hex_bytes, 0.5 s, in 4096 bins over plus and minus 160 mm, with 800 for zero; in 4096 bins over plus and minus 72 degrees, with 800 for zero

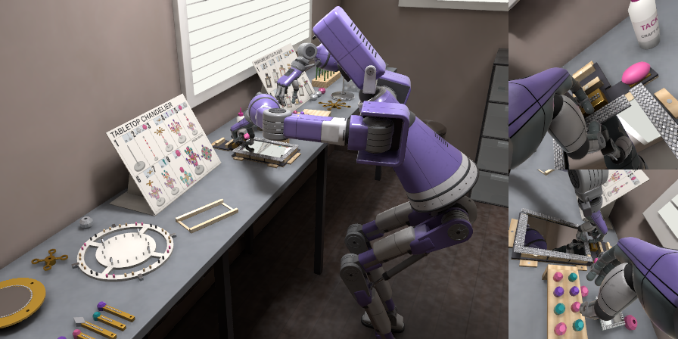R 124 673 1982, 0 100 0, -86 0 -50, 35, tips 15 22 125, 23 71 125, 6 72 126, -10 40 66. L -68 806 1835, 3 100 -1, 89 -3 -46, 7, tips 18 -31 107, 18 -61 107, 6 -45 64, -10 -42 57. Base. Camera 827, -1 45 89, 100 3 0

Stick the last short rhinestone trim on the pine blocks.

800800800800800800A3A8008008008008008008008008008008008008188038008017FE7FBFFF7F480A8077FC7F280A800800800800800800800800800
